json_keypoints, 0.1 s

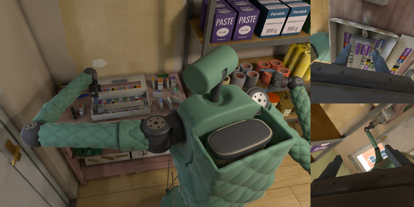R 282 -515 273, 50 86 5, -31 23 -92, 110. L 700 427 102, 0 0 -100, 97 -23 0, 55. Base. Camera -461 454 1139, 66 -26 -71, -38 -92 -2
{"right": {"points": [221.5, -619.1, 266.9, 301.5, -530.4, 333.1, 261.7, -500.3, 213.0]}, "left": {"points": [700.6, 426.9, 222.3, 736.9, 418.0, 102.3, 664.0, 435.4, 102.4]}, "base": [0.0, 0.0, 0.000]}

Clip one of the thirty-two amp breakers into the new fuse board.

{"right": {"points": [221.4, -619.3, 266.8, 301.4, -530.7, 332.8, 261.6, -500.6, 212.8]}, "left": {"points": [709.7, 472.0, 231.1, 750.0, 462.3, 111.0, 668.4, 481.8, 111.3]}}
